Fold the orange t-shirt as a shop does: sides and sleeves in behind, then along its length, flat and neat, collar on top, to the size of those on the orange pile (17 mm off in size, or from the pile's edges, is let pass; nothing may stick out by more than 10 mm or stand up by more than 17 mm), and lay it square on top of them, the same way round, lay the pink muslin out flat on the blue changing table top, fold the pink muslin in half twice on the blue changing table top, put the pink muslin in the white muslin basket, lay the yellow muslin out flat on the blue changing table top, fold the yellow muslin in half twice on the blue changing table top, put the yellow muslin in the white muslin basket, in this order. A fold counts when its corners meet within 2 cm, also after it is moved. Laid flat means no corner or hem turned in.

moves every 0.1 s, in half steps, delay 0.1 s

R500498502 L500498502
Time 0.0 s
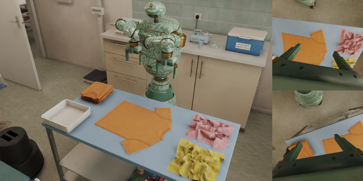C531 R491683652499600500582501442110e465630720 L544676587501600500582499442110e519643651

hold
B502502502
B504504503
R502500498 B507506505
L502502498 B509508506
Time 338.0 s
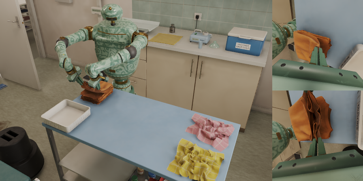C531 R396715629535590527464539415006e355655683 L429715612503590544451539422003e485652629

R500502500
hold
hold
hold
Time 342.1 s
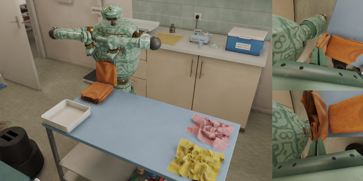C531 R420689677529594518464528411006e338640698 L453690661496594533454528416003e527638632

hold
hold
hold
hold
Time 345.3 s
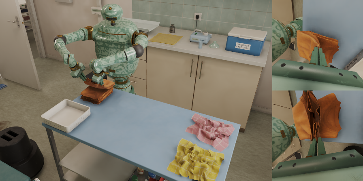C531 R400711637533590529466540415006e349651687 L433711621502590544453539421003e498648627

R496524492504498498500 L496524490504502498500
R498520496504500498500 L496520492504502498500
R498512498502500498500 L498512496502500498500
R498504500
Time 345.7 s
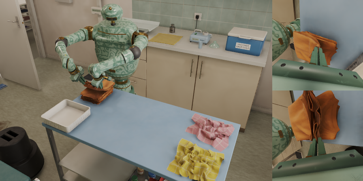C531 R399717635534589531467542416006e352655684 L432716618504588547453543423003e493652627

hold
L502498502
hold
hold
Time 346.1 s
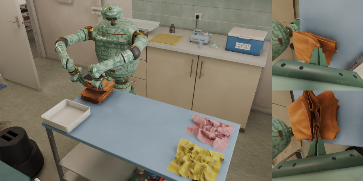C531 R399717635535588531468542415006e352655684 L432716619504589546453542423003e492652628

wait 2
R502496500e500500498 L500496502e500500498
Re496502496 Le502502496
R500498502502500500500e492506496 Le504506494
R500496502e490510498 Le506510492
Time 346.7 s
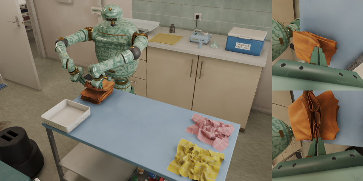C531 R399717635535589531468542415006e352656684 L432716619504589546453542423003e492653627

Re488514498 Le508512490
Re486516496 L502496502e508514490
Re484516496 Le508516488
Re484518496 Le508518488
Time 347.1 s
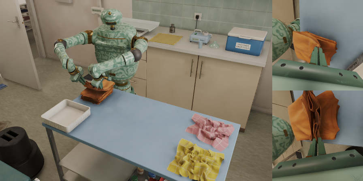C531 R399717635535588532467543416006e349659683 L432716619503589546453542422003e494655625

Re484520496 Le508520488
Re486520496 Le506520488
Re486520494 Le506520488
Re486522494 Le506520488
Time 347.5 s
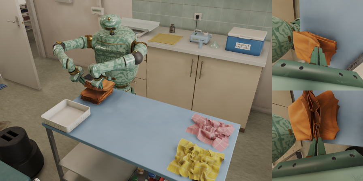C531 R399716635535588531467543416006e346663682 L432716618503589546453542422003e496659622

Re486522494 Le504522488
Re488520494 Le504522488
R502498502e490518494 L500498502e502518490
Re492518494 Le502516492
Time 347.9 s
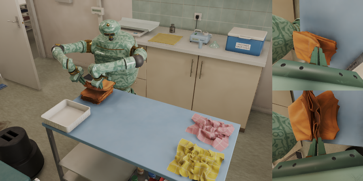C531 R399716635535588532467543416006e343668681 L432716618503589546453542422003e498665619

R500500502e492516496 L502500502e502514494
Re494512496 L502502502e500512494
R500502502 Le498512494
hold
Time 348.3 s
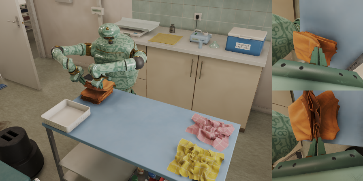C531 R399717635534588532467543416006e342670680 L432716619503589546453542422003e498667618

L500500502502500500500
L500500502
hold
hold
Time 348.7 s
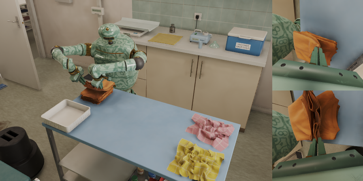C531 R399717635535588532467543416006e342671680 L432716619503588547453543423003e498668618

hold
R500502498504498496500 L498504500504502496500
R498506496510498494500 L496510498510504494500
R496512494514498492500 L494514494514506492500
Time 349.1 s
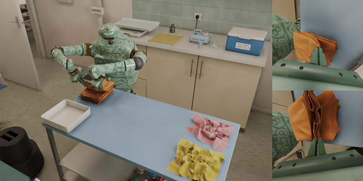C531 R399717635536587534469545416006e342671679 L432717618505587549453545424003e497668618

R496514492516496492500 L494514492516506492500
R496516492518496490500 L494516492518504490500
R494516492520496490500 L496518492520504490500
R494518492520496490500 L496518492520504490500
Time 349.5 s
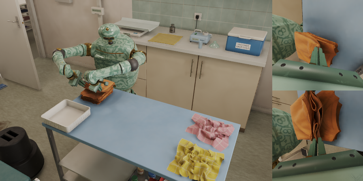C531 R398720633540580545474557422006e346674676 L431720616513580559454558432003e489670618

R496518492520496492500 L496516492518504490500
R496516494520496492500 L496516492518506490500
R496514494518496492500 L496516494518506490500
R496514494516496492500 L498516496518504490500e434516524
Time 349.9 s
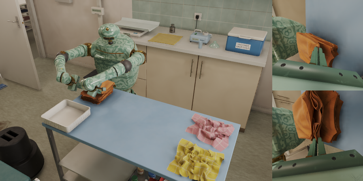C531 R396724631544569557480570431006e353678670 L430724614520569569456570443003e477674620

R498510496512496494500 L498510496512502494500e436504526
R500504498506498496500 L496502496504502498500
hold
hold
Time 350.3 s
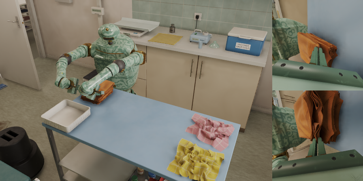C531 R396726630546563563484575436006e360681667 L429726613524564573458575449003e465676625

hold
hold
hold
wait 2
L502498504
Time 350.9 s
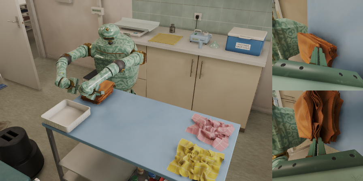C531 R396726630546563563484575436006e360681667 L429726613524563573458575449003e464676625

hold
hold
hold
R500500502500500500510 L500502500502500502510
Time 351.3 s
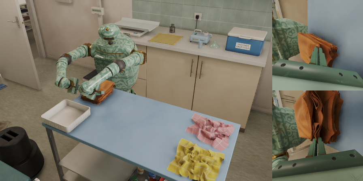C531 R396726630546563563484575436006e360681667 L429726614524563573458575449003e465675625

R500502500 L500502498502500502513
R498504498 L498502496500500502500
R498504496498500502500 L496502494496500502500
R496500492492502504500 L496500490492498504500
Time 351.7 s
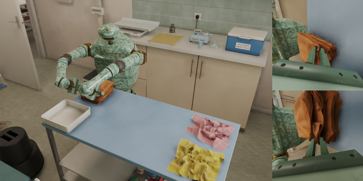C531 R396726630546563563484575436016e360682667 L429726613523563574457575449016e464677625

R494496486488502506500 L494498486488498506500
R492494482484504508500 L492496484484496508500e520492490
R490494482480504510500 L490494482482496508500e530494490
R490494482478506512500 L490494480478494510500e536488486
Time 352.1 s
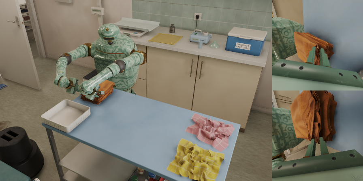C531 R394726627544570557480569430016e359680667 L428726610520570569455569443016e466676624

R490494482476506512500 L490494480476494512500e538478488
R490488482474506514500 L492486482474494514500
R492480484472506514503 L492480484472492516503
R496468490470506514500 L496466490470492516500
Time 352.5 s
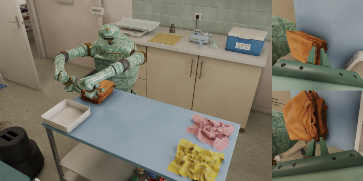C531 R392725623539582542472554421016e354676670 L426725606511582556453554431016e475672621

R500456498470506514505 L498456498470492514503
R504448508472506516500 L502448508472494514500
R506450514474506514500 L506450514474494514500
R506466510482504508500 L508466510484496510500
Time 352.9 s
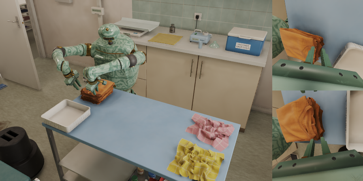C531 R392717622531593521463532413022e346669677 L425717605499593537452532419022e488663621

L504488506494498504500
R500500500
hold
hold
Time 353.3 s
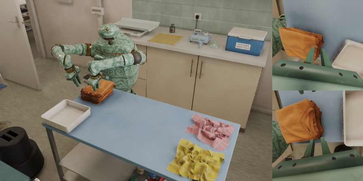C531 R392713623527595513461524411022e344666680 L425713606494595530452524415022e494659621

hold
R500500502498494500500
R502502502498488502500
R504502502496484502500 L500498500
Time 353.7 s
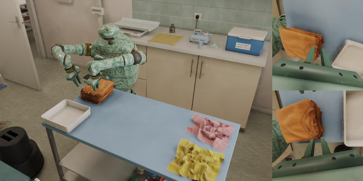C531 R392713623527595513462523410022e344666680 L426713606494595530452524416022e494659621

R504502502496482502500
R502504504496478502500
R502504504494476504500
R504504504494476504500
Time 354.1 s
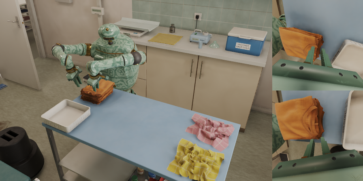C531 R393713623524596514474521406022e345666679 L425713606494595530452524416022e494659621

R506504504494474504500
R504504504494472502500
R504504504492470502500
R504504504492470504500
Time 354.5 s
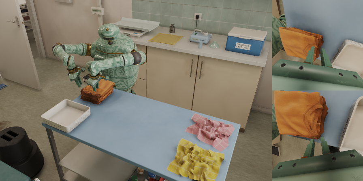C531 R394715624519597514493516402022e346665679 L426713606494595530452524416022e494659621

R504504504492470504500
R506504504494468504500
R506506504494468504500
R506506504492468504500
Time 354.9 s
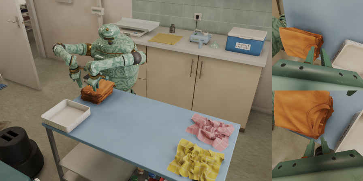C531 R395716624513598513518510402022e348663678 L425713606494595530452524416022e494659621

R504504504492468504500
R504504504492468504500
R504506506492470504500
R504506504492470504500
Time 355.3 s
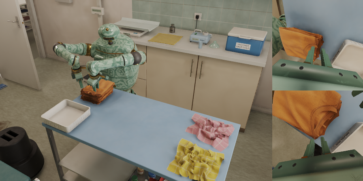C531 R396717625507599509540506409022e348662678 L425713606494595530452524416022e494659621

R504504504494470502500
R506504504494470502500
R504504504494472504500
R504504504494476504500
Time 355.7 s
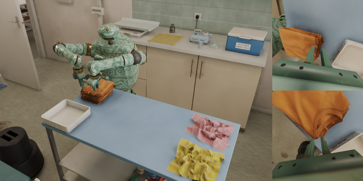C531 R396719626504600506557503418022e348662678 L425713606494595530452524416022e494659621

R504504504494478502500
R504502504494478502500
R502502504496480502500
R502502502496482502500
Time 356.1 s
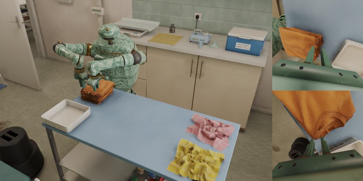C531 R397720626501600502571501429022e348662679 L425713606494595530452524416022e494659621

R502502502496486502500
R502500502498492500500
hold
R500498502500500500500
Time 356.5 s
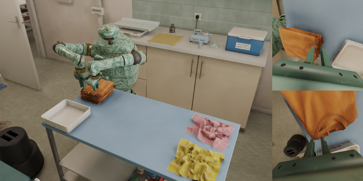C531 R397720626500600500578500437022e348661679 L425713606494595530452524416022e494659621

hold
R502500502
R502510502
R502520502
R502520502
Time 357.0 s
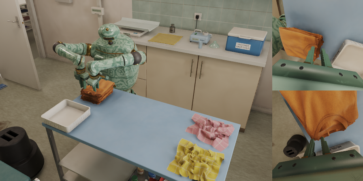C531 R398722627500600500578500437022e347662679 L426713606494595530452524416022e494659621

R502516502500500500497
R500510502
R500506502
hold
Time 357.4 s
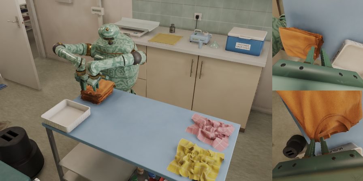C531 R398725627500600500578500437019e347664678 L425713606494595530452524416022e494659621

hold
R500498502500500500494
hold
hold
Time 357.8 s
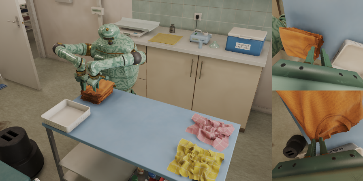C531 R398725627500600500578500437013e347664678 L425713606494595530452524416022e494659621

hold
R502500500500500500495
hold
R500498502
R500498502
hold
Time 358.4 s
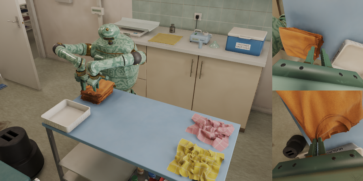C531 R398725627500600501578500437006e347664678 L425713606494595530452524416022e494659621

R500500502500500500495
hold
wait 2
R502498500
hold
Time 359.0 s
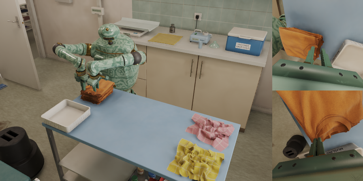C531 R398725627500600501578500437002e347664678 L425713606494595530452524416022e494659621

hold
R500498502
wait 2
R500496500
R498494498498500500500
R496492496
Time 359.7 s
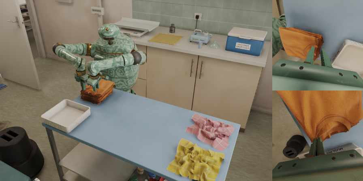C531 R398725627500600501578500437002e347664678 L425713606494595530452524416022e494659621

R496494494
R496496494
R496498492
R494498492
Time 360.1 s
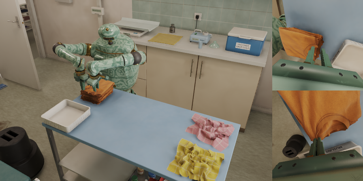C531 R397724625500600500578500437002e347664678 L425713606494595530452524416022e494659621

R494500494
R496500496
R498498496
hold
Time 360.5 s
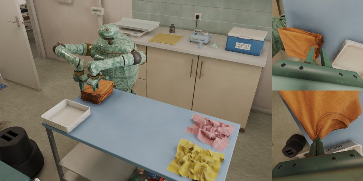C531 R396724624500600500578500437002e347664678 L425713606494595530452524416022e494659621

hold
hold
hold
L506514518496500498500
L512530536492500498500
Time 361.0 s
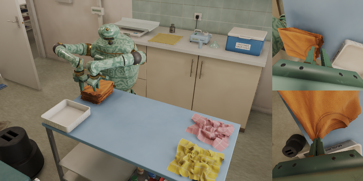C531 R396724623500600500578500437002e348664678 L426713606494595530452524415022e494659621

L514544542488498498500
L512552538488498496500
L506552526
L502546516498500500500
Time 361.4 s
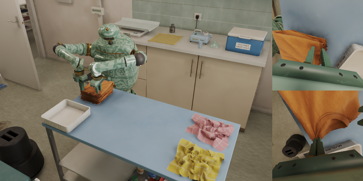C531 R396724623500600500578500437002e348664678 L428723614496597522453518413022e500661620

L502528508
L502510504
hold
hold
L500498502
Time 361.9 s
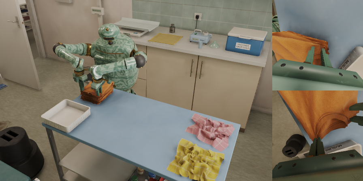C531 R396724623500600500578500437002e348664678 L428728615496597522453518413022e500664619

hold
hold
L498498502
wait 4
L500500500
hold
hold
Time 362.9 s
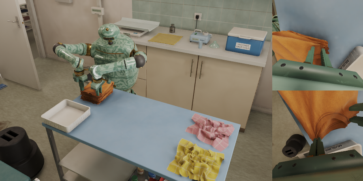C531 R396724623500600500578500437002e348664678 L428728616496597522453518413022e500664619

L502500502
hold
L500500502
L500502502
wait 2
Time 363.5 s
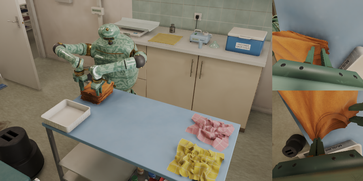C531 R396724623500600500578500437002e348664678 L428728616496597522453518413022e500664619

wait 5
L500500502
hold
L500500500
L498500498
L498502496
L498502496
L498500494
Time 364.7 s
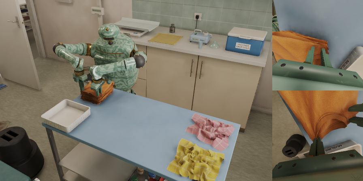C531 R396724623500600500578500437002e348664678 L428729615496597522453518413022e500665619

L496500494
L496502496
L496502496
L498500496
